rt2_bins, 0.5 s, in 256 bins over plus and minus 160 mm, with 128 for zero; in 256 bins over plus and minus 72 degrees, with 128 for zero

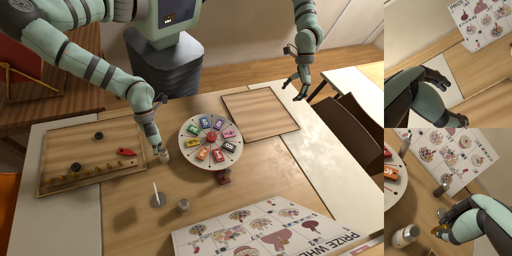R 485 -364 136, 0 -1 -100, 95 -30 0, 6, tips 13 29 105, 18 47 105, 3 46 106. L 622 192 193, -7 -29 -96, -97 26 -1, 57, tips 13 -4 104, 18 -74 105, 4 -74 105. Base. Camera 765 -479 706, -40 39 -83, 62 78 7

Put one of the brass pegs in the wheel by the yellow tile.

0 172 197 110 127 128 150 255 128 132 127 128 127 128 128 127 127 128 128 128 128 128 128 72 128 128 128 128 128 128 128 128 128 128 128 128
